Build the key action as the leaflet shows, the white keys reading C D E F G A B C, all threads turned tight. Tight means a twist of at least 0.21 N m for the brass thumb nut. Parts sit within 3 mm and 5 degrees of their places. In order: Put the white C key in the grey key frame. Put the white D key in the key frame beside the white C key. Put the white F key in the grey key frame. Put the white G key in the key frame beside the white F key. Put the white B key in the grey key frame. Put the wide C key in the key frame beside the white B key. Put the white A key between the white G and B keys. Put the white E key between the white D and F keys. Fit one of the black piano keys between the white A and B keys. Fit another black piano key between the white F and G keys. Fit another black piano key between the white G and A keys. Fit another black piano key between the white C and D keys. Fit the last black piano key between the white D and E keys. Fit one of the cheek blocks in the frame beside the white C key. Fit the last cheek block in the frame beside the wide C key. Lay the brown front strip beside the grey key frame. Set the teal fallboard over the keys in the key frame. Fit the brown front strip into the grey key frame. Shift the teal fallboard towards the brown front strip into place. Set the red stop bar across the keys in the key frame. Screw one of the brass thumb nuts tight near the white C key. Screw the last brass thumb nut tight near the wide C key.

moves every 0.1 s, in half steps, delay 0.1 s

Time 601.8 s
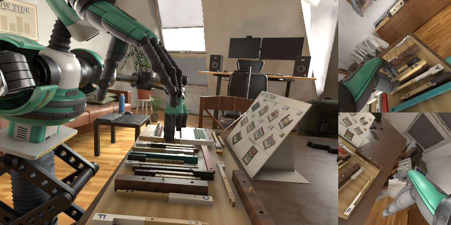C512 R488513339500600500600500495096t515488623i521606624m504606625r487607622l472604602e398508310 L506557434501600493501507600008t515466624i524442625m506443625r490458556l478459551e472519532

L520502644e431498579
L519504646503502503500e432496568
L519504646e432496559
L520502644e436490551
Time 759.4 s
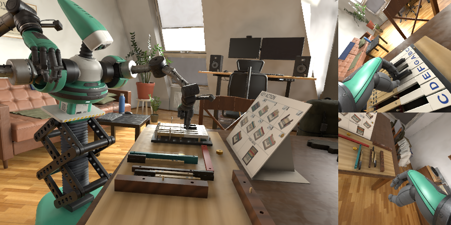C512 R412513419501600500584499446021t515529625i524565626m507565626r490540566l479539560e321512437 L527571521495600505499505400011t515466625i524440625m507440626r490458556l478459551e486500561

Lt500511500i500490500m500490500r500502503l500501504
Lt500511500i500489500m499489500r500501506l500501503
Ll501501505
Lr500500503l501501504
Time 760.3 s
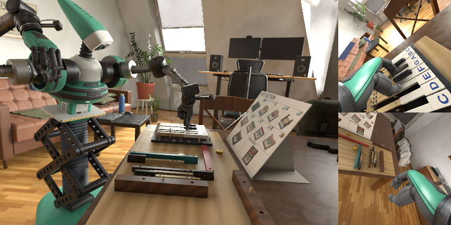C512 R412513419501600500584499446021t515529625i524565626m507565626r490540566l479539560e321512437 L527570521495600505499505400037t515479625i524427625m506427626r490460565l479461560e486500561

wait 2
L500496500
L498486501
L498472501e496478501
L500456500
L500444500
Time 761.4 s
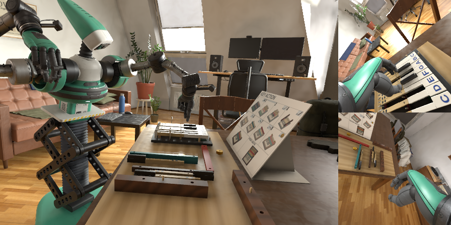C512 R412513419501600500584499446021t515529625i524565626m507565626r490540566l479539560e321512437 L527559522495600505499505400037t515479625i524427625m506427626r490460566l479461560e485494563

hold
hold
B501498501
B504492504
B510482509
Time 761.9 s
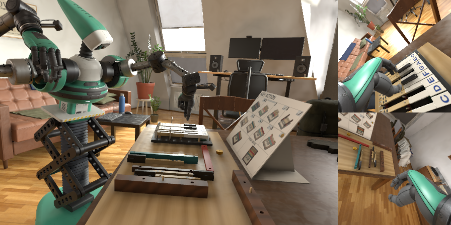C512 R412513419501600500584499446021t515529625i524565626m507565626r490540566l479539560e321512437 L527558522495600505499505400037t515479625i524427625m506427626r490460566l479461560e485493562

B515472513
B520463518
B525455522
B529448525
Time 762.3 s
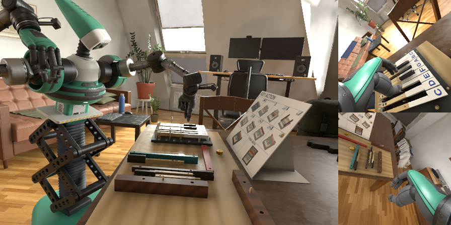C512 R416513409501600500586499449021t515529625i524565626m507565626r490540566l479539560e324512424 L528558515494600504502504400037t515479625i524427625m506427626r490460566l479461560e484493555

B532443527
B534440530
B536437531
B536436531
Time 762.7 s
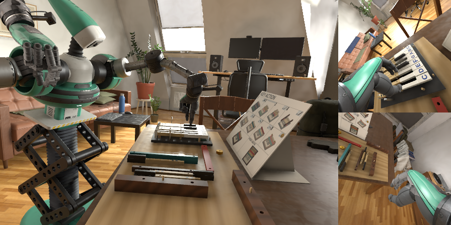C512 R425513387501600500589499455021t515529625i524565626m507565626r490540566l479539560e333512395 L529558502494600504510504401037t515479625i524427625m506427626r490460566l479461560e483493538

B536436531
B535439530
B532443528
B529449525
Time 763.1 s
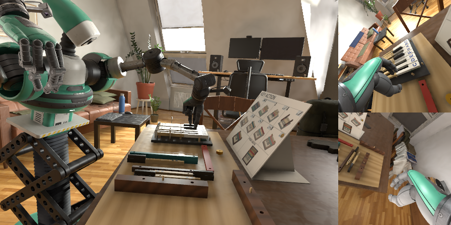C512 R439513363501600500593499463021t515529625i524565626m507565626r490540566l479539560e346512363 L532558486494600504518505402037t515479625i524427625m506427626r490460566l479461560e483493518

B525456522
B520464518
B514472513
B509482509
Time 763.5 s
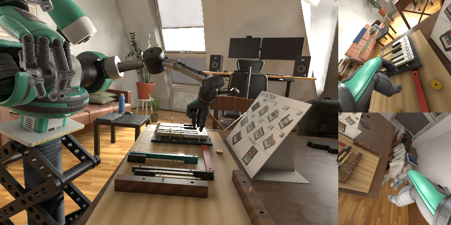C512 R450513346500600500595500469021t515529625i524565626m507565626r490540566l479539560e357512341 L535558475493600503525505403037t515479625i524427625m506427626r490460566l479461560e484493504

B505492504
hold
hold
hold
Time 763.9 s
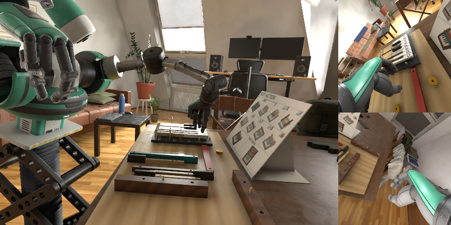C512 R453513342501600500596500471021t515529625i524565626m507565626r490540566l479539560e360512335 L536558472493600503526505404037t515479625i524427625m506427626r490460566l479461560e485493500

hold
hold
hold
hold
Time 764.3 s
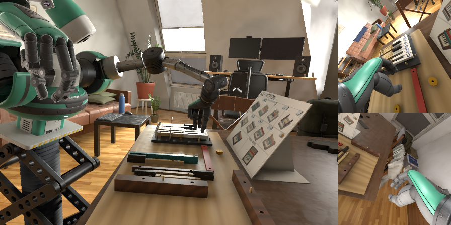C512 R453513342501600500596499471021t515529625i524565626m507565626r490540566l479539560e360512335 L536558472493600503526505404037t515479625i524427625m506427626r490460566l479461560e485493500

L488500495500510500500t500502500i500498500m500498500
L473502487500524500500t500508500i500492500m500492500
L449504473499544498500t500513500i500487500m500487500
L432506464499558498500t500513500i500487500m500487500
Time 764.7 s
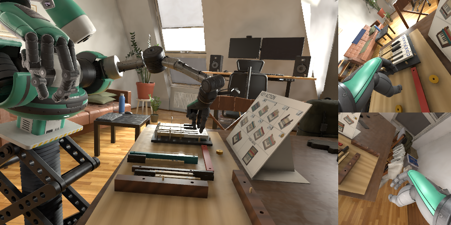C512 R453513342501600500596500471021t515529625i524565626m507565626r490540566l479539560e360512335 L534559471494600503519505402043t515482625i524424625m506424626r490460566l479461560e484492502

L418508458499570498500e487456527
L414508456499576498500e484456522
L412508454499578498500e483458517
L412508454497578500500
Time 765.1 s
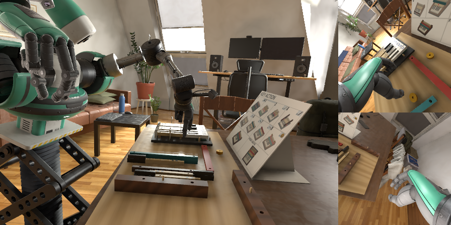C512 R453513343500600500596500471021t515529625i524565626m507565626r490540566l479539560e360512335 L519560463498600505474504404068t515495625i524412625m506411626r490460566l479461560e482483508

L411510453497578500500
L411510453497578500500
L412508454498578501500e489476502
L414508456497576503500
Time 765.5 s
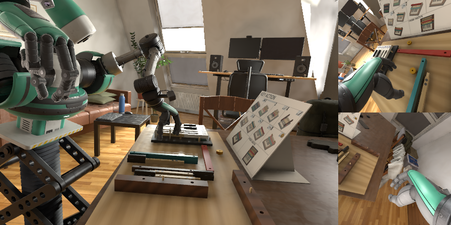C512 R453513343501600500596500471021t515529625i524565626m507565626r490540566l479539560e360512335 L502562453502600503427503432069t515495625i524411625m506411626r490460566l479461560e480478510

L415508455497576503500
L419512456496572501500
L432518464496562501500e496496493
L445526471497550503500
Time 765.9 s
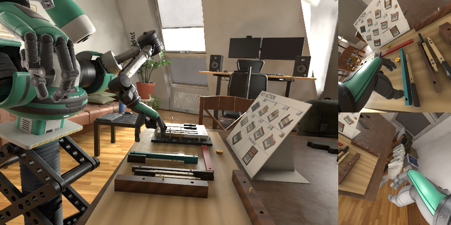C512 R453513342501600500596499471021t515529625i524565626m507565626r490540566l479539560e360512335 L485564443502600501403503478069t515495625i524411625m506411626r490460566l479461560e478475509

L467532484498530501500
L485532492498514501500
L496522498
hold
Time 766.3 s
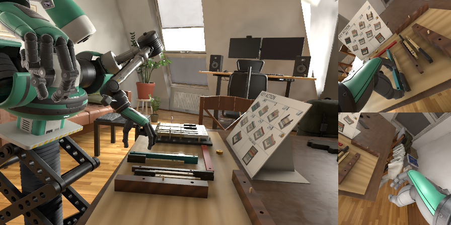C512 R453513342501600500596499471021t515529625i524565626m507565626r490540566l479539560e360512335 L477570439502600499400502502069t515495625i524411625m506411626r490460566l479461560e479476506

hold
hold
L499506496
L498514491503498500500
L496522493
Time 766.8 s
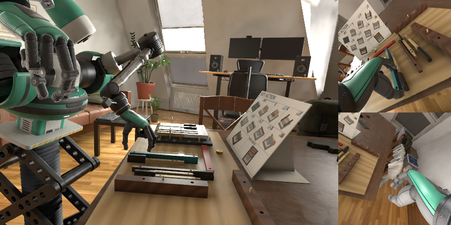C512 R453513343501600500596499471021t515529625i524565626m507565626r490540566l479539560e360512335 L477571439502600499400502502069t515495625i524411625m506411626r490460566l479461560e479477506

L498524494
L499522498
L500518500e509516498
L498512501e507516499
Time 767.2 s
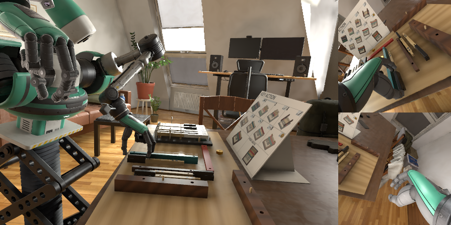C512 R453513342501600500596499471021t515529625i524565626m507565626r490540566l479539560e360512335 L477576438501600500400501501069t515495625i524411625m506411626r490460566l479461560e480480502

hold
L500500500
hold
hold
hold
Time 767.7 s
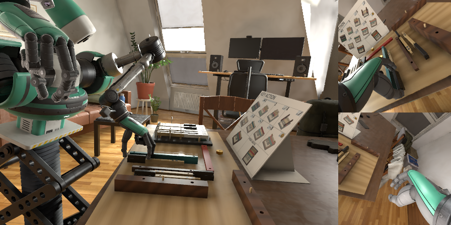C512 R453513342501600500596499471021t515529625i524565626m507565626r490540566l479539560e360512335 L477577438502600500400502501069t515495625i524411625m506411626r490460566l479461560e481482502

Lt500498500i500503500m500503500
Lt500496500i500505500m500505500
Lm500505500
Lt500496500i500505500m500505500
Lt500501500i500505500m500501500
Li500501500
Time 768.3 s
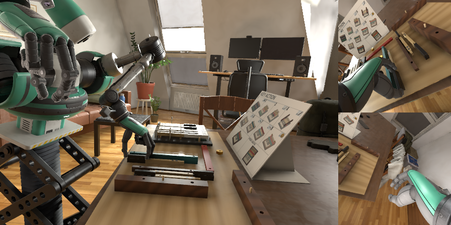C512 R453513342501600500596499471021t515529625i524565626m507565626r490540566l479539560e360512335 L477577438502600500400502501061t515492625i524417625m506416626r490460566l479461560e481482502

Lt500496500i499500500m500502499
Lt500490500i499502500m500505499r500500498l500499498
L498496501t500487499i499504500m500506499r500500497l501500497
L498480501i500505499r500500497l501500497
L500456500t501488499i500506499m500507499r500500497l501499497
L503420503500504500500m500508499r500500497l501500497
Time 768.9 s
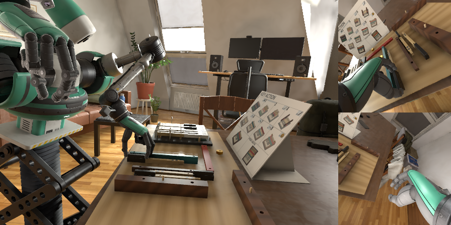C512 R453513342501600500596500471021t515529625i524565626m507565626r490540566l479539560e360512335 L477576438501600500400501501058t515491624i524418625m506416625r490460563l479461557e481482502

L511396509500510500500i499503500r500500497l500500498e477448568
L528404529500532500500t499490499i499501500m501509498r500499497l500500498e474458613
L546434550500554500500e473488654
L562468565500570500500r500499498l500499498e470526681
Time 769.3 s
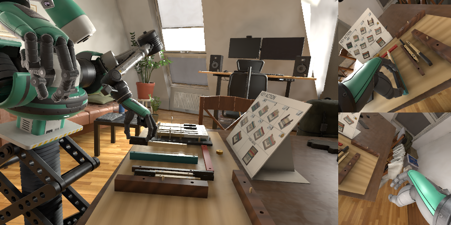C512 R453513342501600500596499471021t515529625i524565626m507565626r490540566l479539560e360512335 L479558440502600500401502511056t516490624i524422625m506416625r490460559l479460554e477473516

L568486571498576501500
L565496568498576501500e452584664
L561500566500574500500m500509499r500499499l500499499e447584631
L557500565500570500500
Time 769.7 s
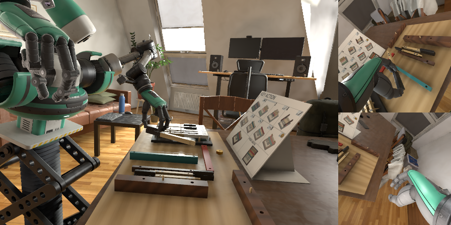C512 R453513343501600500596499471021t515529625i524565626m507565626r490540566l479539560e360512335 L492554454501600499418501557056t515490624i524422625m506416625r490459557l479459552e469483551

L553498560499566498500
L551498559499564498500r499499499e470562548
L550498560500566497500e481560536
L550500563499568498500e492548518
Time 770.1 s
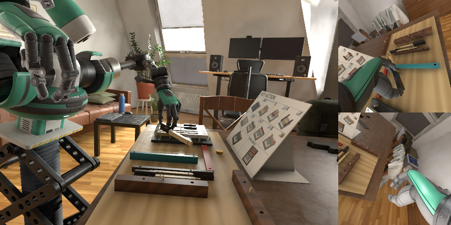C512 R453513342501600500596499471021t515529625i524565626m507565626r490540566l479539560e360512336 L503554466500600499452501588056t515490624i524422625m505416626r490458556l478459551e460496566

Re504502499 L551498567499572498500e504530502
L550500573500576500500e515516490
L547498575500580500500
L543498577500582500500
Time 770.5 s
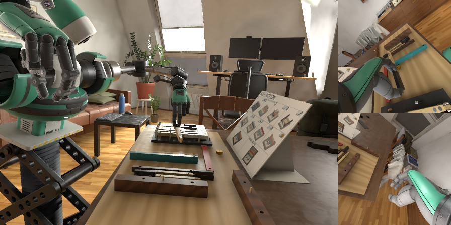C512 R453513343501600500596499471021t515529625i524565626m507565626r490540566l479539560e360512335 L513555480500600498498502600056t515490624i524422625m505416626r490458556l478459551e460503568

L542498578500582500500
L540498579500582500500
L539500581502582499500e545492448
L536500580503580500500e545488442
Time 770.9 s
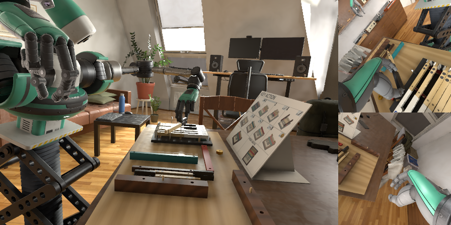C512 R453513343501600500596499471021t515529625i524565626m507565626r490540566l479539560e360512335 L521554496500600497551503586056t515490624i524422625m505416626r490458556l478459551e468504561

L531498581504580499500e542486442
L529500581504580499500e535490446
L526498575504574499500e527488452
L521500567504566502500e524476452
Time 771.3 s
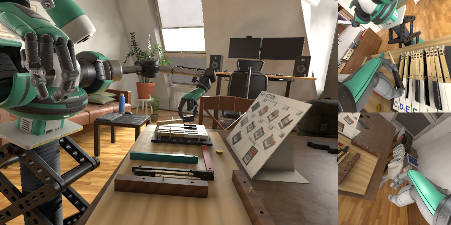C512 R453513342501600500596499471021t515529625i524565626m507565626r490540566l479539560e360511336 L527555513499600497588502547056t515490624i524422625m505416626r490458556l478459551e475502551

L519506561506560500500e517464456
L518518554504552499500e515472463
L514528541504540499500e507494478
L507536523504522499500e508514491
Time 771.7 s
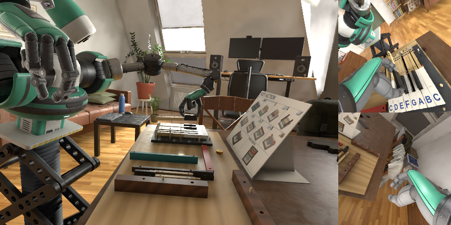C512 R453513342501600500596499471021t515529625i524565626m507565626r490540566l479539560e360512335 L531556525498600497600502507056t515490624i524422625m505416626r490458556l478459551e479497543

L502530509
L500516503
hold
hold
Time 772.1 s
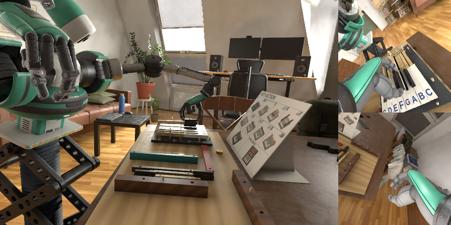C512 R453513343501600500596499471021t515529625i524565626m507565626r490540566l479539560e360511336 L532562528498600499600502498056t515490624i524422625m505416626r490458556l478459551e480499542

hold
L500500500
L500504500501502502500
L498508501500504503500
L497510503500504503500
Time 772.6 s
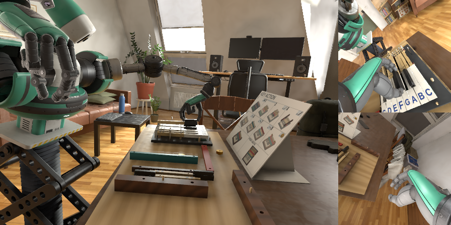C512 R453513343501600500596499471021t515529625i524565626m507565626r490540566l479539560e360511336 L532563528498600499600502497056t515490624i524422625m505416626r490458556l478459551e480499542

L497510503500502503500
L498512501501502502500
L500512500
L500510500500500500500t498490499m501510498
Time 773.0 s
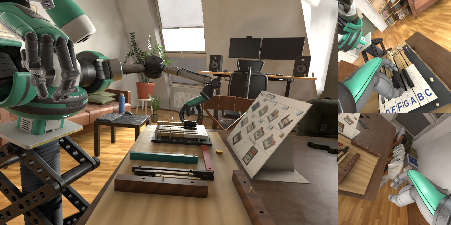C512 R453513343501600500596499471021t515529625i524565626m507565626r490540566l479539560e360511336 L532565529497600500600503495056t515490624i524422625m505416626r490458556l478459551e480501541

L500508500
L498506501500498500500
hold
hold
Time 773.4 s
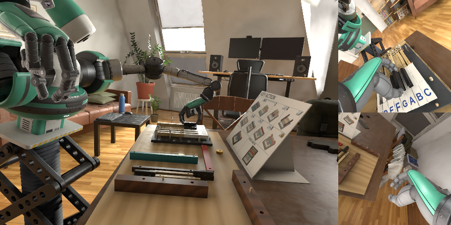C512 R453513342501600500596499471021t515529625i524565626m507565626r490540566l479539560e360511336 L532567529497600500600503496056t514490624i524422625m506416625r490458556l478459551e481502541

L500500497500504500500
L500502494500506500500t501489500
hold
L499504498
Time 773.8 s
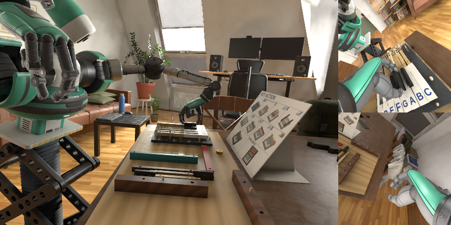C512 R453513343501600500596499471021t515529625i524565626m507565626r490540566l479539560e360511336 L532567528497600500600503494056t515490624i524422625m506416625r490458556l478459551e481502541

L500506503500498500500
L500508503
L500498500500500500500
Lt499488499m501507499
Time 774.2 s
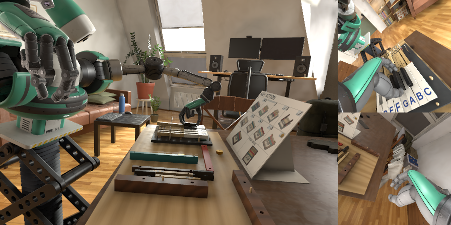C512 R453513342501600500596499471021t515529625i524565626m507565626r490540566l479539560e360511336 L532568528496600500600504494056t515491624i524422625m506417625r490458556l478459551e481502540

hold
hold
hold
hold
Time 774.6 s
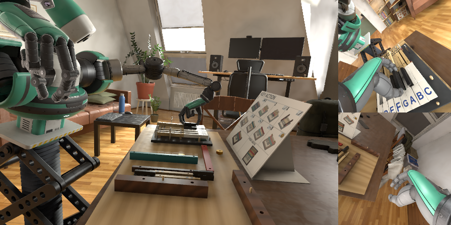C512 R453513342501600500596499471021t515529625i524565626m507565626r490540566l479539560e360511336 L532567528497600500600503494056t515490624i524422625m506416625r490458556l478459551e481502540

L500500503500498500500
L500500506499496498500
L498500507497494500500
L496500501
L497500497
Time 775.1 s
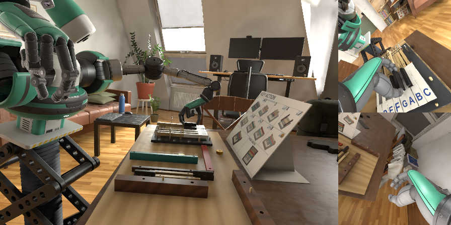C512 R453513342501600500596499471021t515529625i524565626m507565626r490540566l479539560e360511336 L532567529497600499600503496056t515490624i524422625m506416625r490458556l478459551e480502541

L502500499
L503500500
L498500501
L496500501
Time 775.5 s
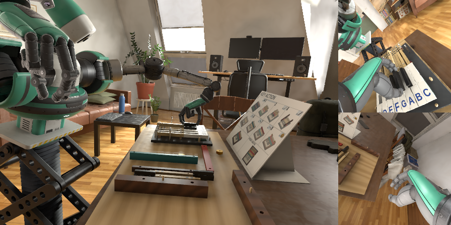C512 R453513342501600500596499471021t515529625i524565626m507565626r490540566l479539560e360511336 L532568529497600499600503497056t515490624i524422625m506416625r490458556l478459551e481502541

L497500500
L500500497
L503502500
L503502503t501489500m501509499
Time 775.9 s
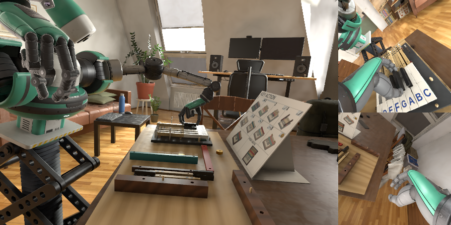C512 R453513343501600500596499471021t515529625i524565626m507565626r490540566l479539560e360511336 L532568529497600499600503497056t515490624i524422625m506416625r490458556l478459551e480502541

L500506503
L497510500
L497512500
L499510498
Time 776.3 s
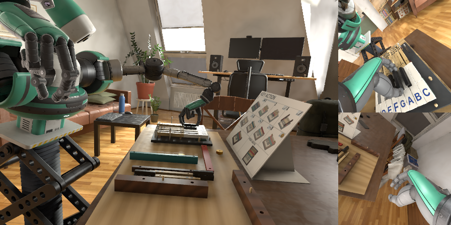C512 R453513343501600500596499471021t515529625i524565626m507565626r490540566l479539560e360511336 L532569529497600499600503497056t515490625i524422625m507415625r490458556l478459551e481503541

hold
hold
hold
Lt500494499m500506499
Lt500499500i499500500m500501500
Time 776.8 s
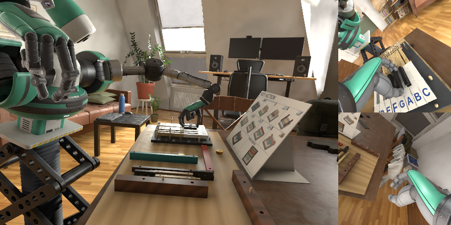C512 R453513343501600500596499471021t515529625i524565626m507565626r490540566l479539560e360511336 L532571529497600499600503497056t515490625i524422625m507415625r490458556l478459551e481504541

Lt500501500i500499500m500499500
Lt500501500i500498500m500498500
Lt500502500i500497500m500498500
Lt500502500i500497500m500498500
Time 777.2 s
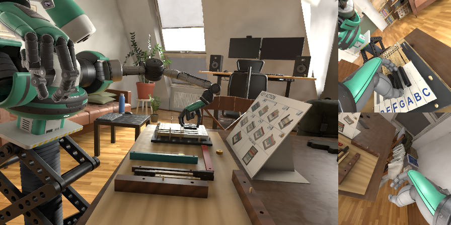C512 R453513343501600500596499471021t515529625i524565626m507565626r490540566l479539560e360511336 L532570529497600499600503497061t515492625i524420625m506413625r490458556l478459551e481504541

hold
Lm500501500
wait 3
L500498500
L500490500
L500472500
L498454489500496500500
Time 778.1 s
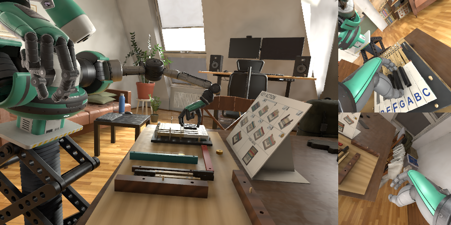C512 R453513343501600500596499471021t515529625i524565626m507565626r490540566l479539560e360511336 L532570529497600499600503497063t515493625i524418625m506413625r490458556l478459551e481504541

L498442462500486500500i500497500r500501502l500501501
L499444426500472500500i500496500r501503503l500501504e506474479
L500466394501458502500r500501506l500501503e511484467
L500488370501448502500r500501504l501501505e512494463
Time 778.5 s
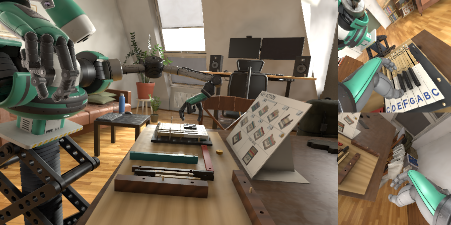C512 R453513343501600500596499471021t515529625i524565626m507565626r490540566l479539560e360511336 L532560521497600498600503506064t515493625i524415625m506413625r490459558l478459553e481500540

L500502357500444500500l501501504e515506466
L500502351498442501500r500500502l501501504e511510470
L499500350497440500500r500500502l500500502
L499500350497440500500r500500502
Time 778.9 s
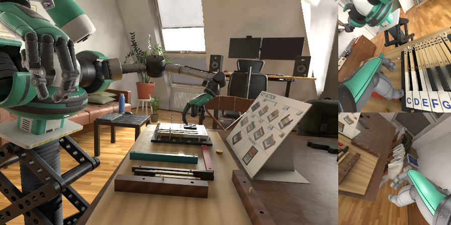C512 R453513342501600500596500471021t515529625i524565626m507565626r490540566l479539560e360511336 L532558494497600499591503542065t515493625i524414625m506413625r490460563l479461558e483500533

L500500348497440500500r500500502l500500501e510524475
L500502348497440500500r500500502
L500502351497440500500
L500500351497440500500
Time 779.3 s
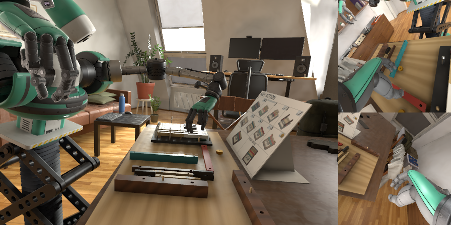C512 R453513342501600500596499471021t515529625i524565626m507565626r490540566l479539560e360511336 L533559464497600497567504575065t515493625i524414625m506413625r490460565l478461560e485503527

L500502351497440500500e505492451
L500502351497442497500e505486439
L500506357497444497500e501486435
L500522375497452497500e500498436
